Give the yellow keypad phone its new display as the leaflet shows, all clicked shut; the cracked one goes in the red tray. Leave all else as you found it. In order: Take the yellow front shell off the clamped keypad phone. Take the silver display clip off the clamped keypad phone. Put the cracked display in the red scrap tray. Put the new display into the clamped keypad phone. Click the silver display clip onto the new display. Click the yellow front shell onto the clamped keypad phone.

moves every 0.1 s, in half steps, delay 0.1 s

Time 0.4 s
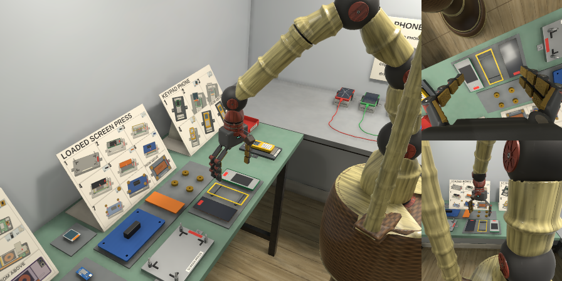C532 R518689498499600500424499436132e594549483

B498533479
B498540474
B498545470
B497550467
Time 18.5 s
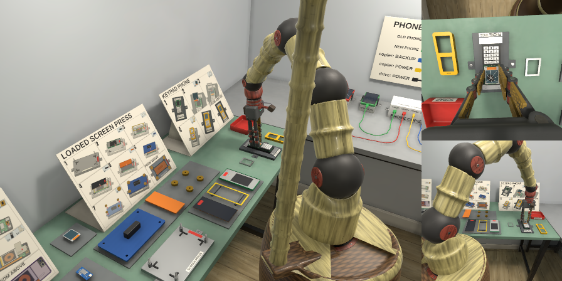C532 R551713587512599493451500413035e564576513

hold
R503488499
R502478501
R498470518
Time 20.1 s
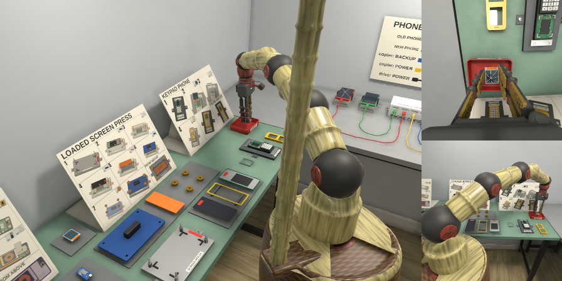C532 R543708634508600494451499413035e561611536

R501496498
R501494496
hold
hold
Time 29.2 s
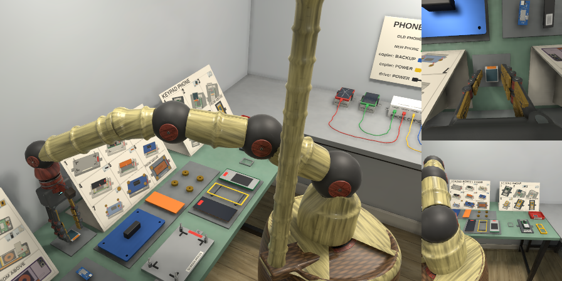C532 R388712450512599492450500414049e480610444

hold
hold
hold
R506496500
hold
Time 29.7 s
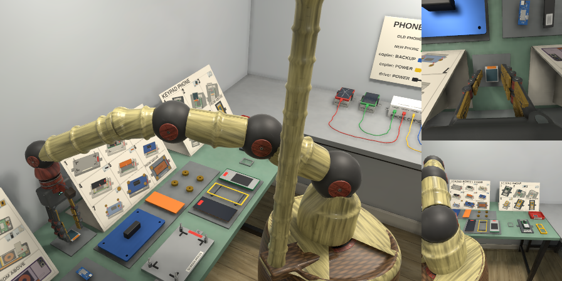C532 R388712450512599492450500414049e480610444

hold
hold
R503504497
R505512497
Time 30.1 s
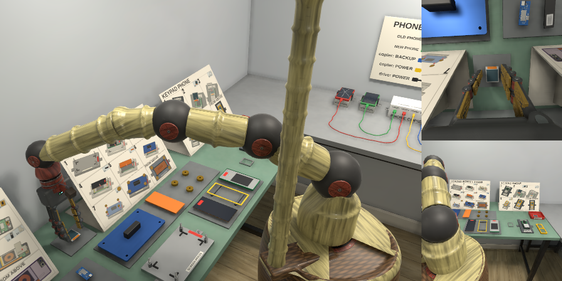C532 R388712450512599492450500414049e480609444

R505514497
R504506499
hold
hold
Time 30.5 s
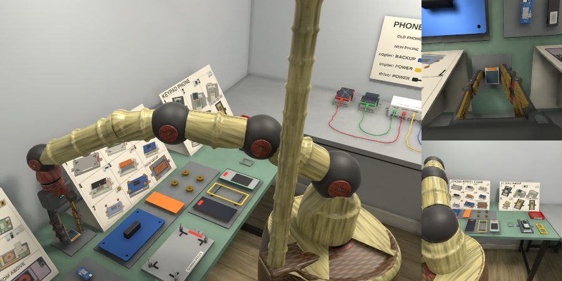C532 R388715450512599492450500414049e480611444

hold
R503496497500500500478
hold
hold
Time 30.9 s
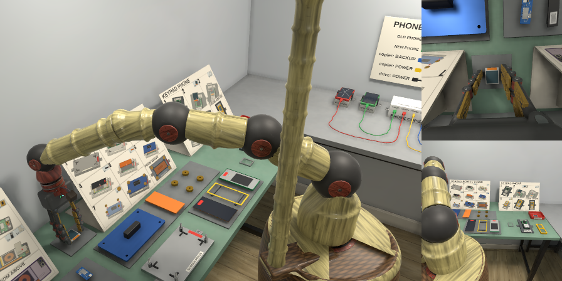C532 R388715450512599492450500414049e480611444

hold
hold
hold
R504496499
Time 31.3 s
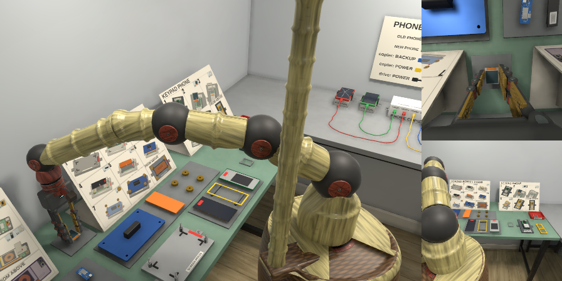C532 R388715450512599492450500414036e480611444

hold
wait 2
R504484499
R507470498
R520450489
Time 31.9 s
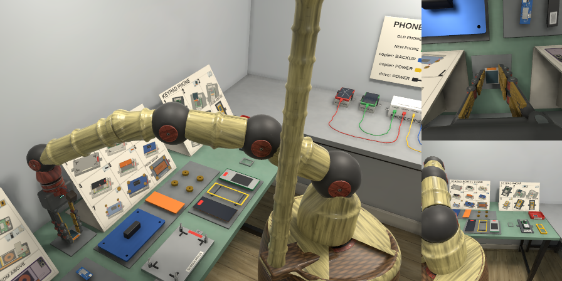C532 R388715450512599492450500414035e480610444

R538438478
R561432465
R583436456
R598448468501500498500
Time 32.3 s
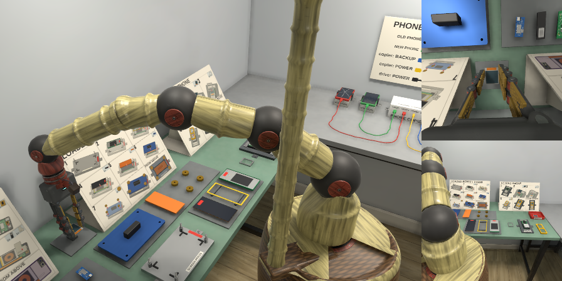C532 R395704446511599492450499414035e486596442

R605456491
R606470522
R602480548
R596490568
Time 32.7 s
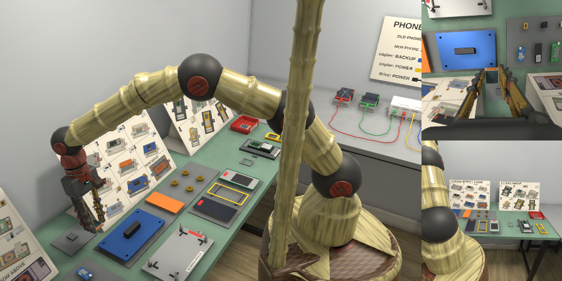C532 R414696444511599493450500414035e500576440

R590496576
R586498579
R583500582
R583500582
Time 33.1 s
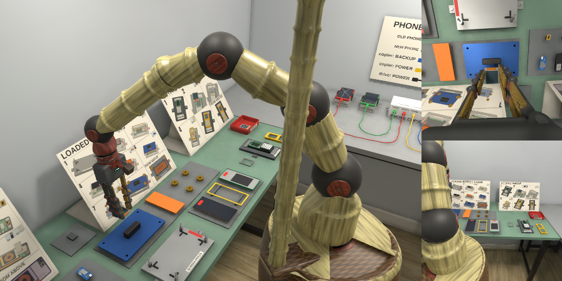C532 R432695459512599492449499414035e511567447

R583500584
R583500584
R581500584
R581500582
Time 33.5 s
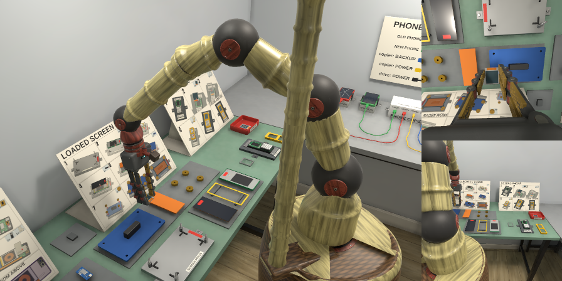C532 R448696476512599492449499414035e519562455

R581500582
R581498584
R583500584
R581500584
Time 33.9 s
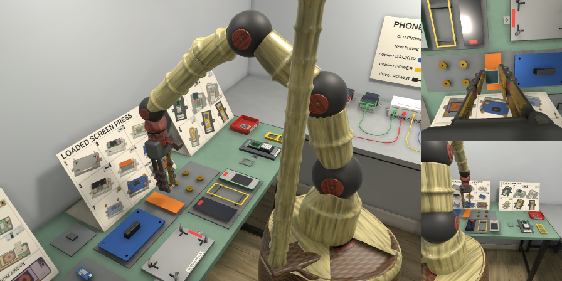C532 R462696491512599492449499414035e528559462

R581500582501498498500
R581498582
R581500582
R581500584
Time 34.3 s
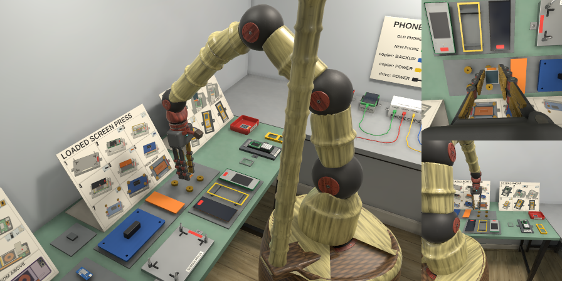C532 R480697510512599492450499413035e535558469

R581500584
R581500584
R581500584
R580500586
